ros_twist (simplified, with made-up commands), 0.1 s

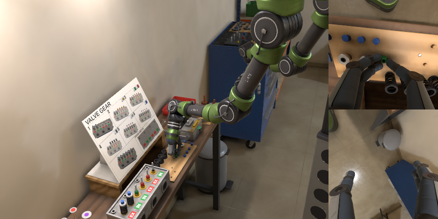R 559 -414 959, 27 -10 -96, 96 -1 27, 126, tips 0 -75 146, 12 74 147, -12 74 147. L 531 267 867, 0 -2 -100, -34 94 -2, 7, tips 0 15 145, 12 -12 147, -12 -7 147. Base. Camera -413 1164 1867, 64 -58 -50, -70 -71 -8

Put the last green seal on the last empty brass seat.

right_twist: {linear: {x: 0.000, y: 0.000, z: 0.000}, angular: {x: 0.00, y: 0.00, z: 0.00}}
right_gripper: {position: 0.126}
right_thumb: {thumb_x: 0.000, thumb_y: 0.000, thumb_z: 0.000}
right_index: {index_x: 0.000, index_y: 0.000, index_z: 0.000}
right_middle: {middle_x: 0.000, middle_y: 0.000, middle_z: 0.000}
left_twist: {linear: {x: 0.000, y: 0.000, z: 0.000}, angular: {x: 0.00, y: 0.00, z: 0.00}}
left_gripper: {position: 0.000}
left_thumb: {thumb_x: 0.000, thumb_y: -0.019, thumb_z: -0.010}
left_index: {index_x: 0.000, index_y: 0.019, index_z: -0.005}
left_middle: {middle_x: 0.000, middle_y: 0.008, middle_z: -0.014}
cmd_vel: {linear: {x: 0.000, y: 0.000}, angular: {z: 0.00}}
